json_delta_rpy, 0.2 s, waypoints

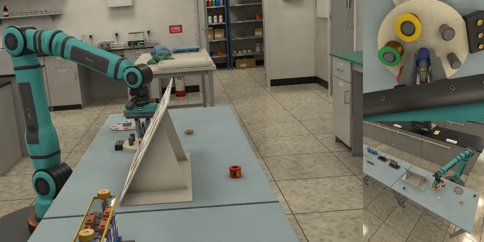R 455 -257 39, 0 0 -100, -96 27 0, 22. Base. Camera 420 -1960 488, 10 97 -23, 99 -12 -8

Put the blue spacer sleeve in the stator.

{"arm": {"position": {"x": -0.5, "y": -0.4, "z": -1.1}, "grip": 0.30}}
